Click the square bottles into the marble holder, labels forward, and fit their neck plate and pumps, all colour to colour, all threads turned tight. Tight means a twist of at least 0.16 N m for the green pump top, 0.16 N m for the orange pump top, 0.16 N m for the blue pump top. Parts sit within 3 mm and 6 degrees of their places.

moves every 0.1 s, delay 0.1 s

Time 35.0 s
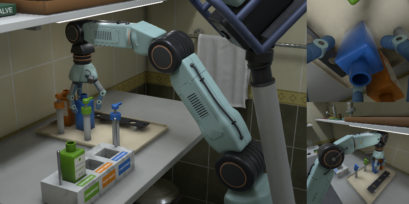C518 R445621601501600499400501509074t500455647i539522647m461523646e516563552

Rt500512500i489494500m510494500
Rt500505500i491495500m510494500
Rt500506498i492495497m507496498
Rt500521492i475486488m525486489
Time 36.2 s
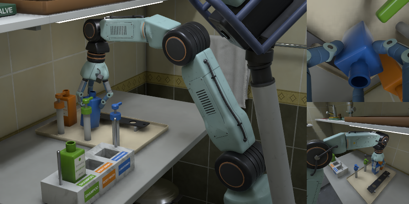C518 R452619601486599499404487526048t500468646i527516646m471518646e525556546

R525494495496518511500
R527490492494521511500
R527484486491524509500
R526475479489527506500
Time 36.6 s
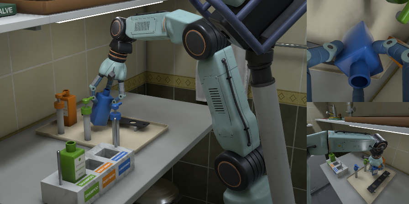C518 R463615598469595498420475554048t500468646i527516646m471518646e538549535

R520469474488527502500
R511466470488525499500m541473471
R502468469490522496500
R496471468492519494500
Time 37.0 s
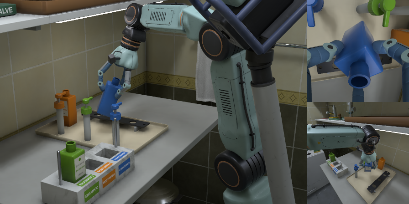C518 R470601586465594495448485584048t500468646i526516646m471517646e548547523

R492475466493517493500
R489479466494515493500
R488483464496513493500
R488488460497512492500
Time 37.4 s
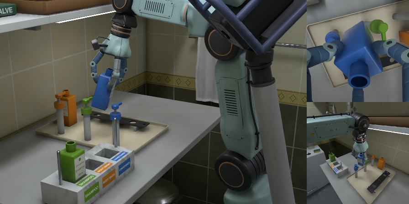C518 R467591571474596495470497595048t500468646i526516646m471517646e551547522

R489492458497511493500
R491495454498511493500
R494500449499511492500
R496504447500510492500m541473470
